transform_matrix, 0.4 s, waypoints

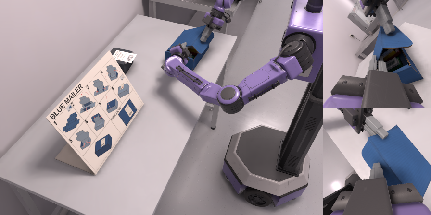R 494 -5 146, 28 45 -84, 85 -52 1, 0. L 571 65 128, 8 -99 -13, -55 6 -84, 7. Base. Camera 171 1344 1060, 27 -65 -72, -93 -38 0
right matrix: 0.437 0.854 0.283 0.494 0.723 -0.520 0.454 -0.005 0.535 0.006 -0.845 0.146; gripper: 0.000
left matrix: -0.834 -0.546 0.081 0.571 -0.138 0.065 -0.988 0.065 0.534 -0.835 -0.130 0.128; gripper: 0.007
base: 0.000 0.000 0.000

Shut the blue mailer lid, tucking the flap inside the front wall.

right matrix: 0.568 0.743 0.355 0.515 0.630 -0.670 0.394 -0.007 0.530 0.000 -0.848 0.125
left matrix: -0.824 -0.560 0.085 0.572 -0.137 0.050 -0.989 0.065 0.550 -0.827 -0.118 0.130; gripper: 0.004
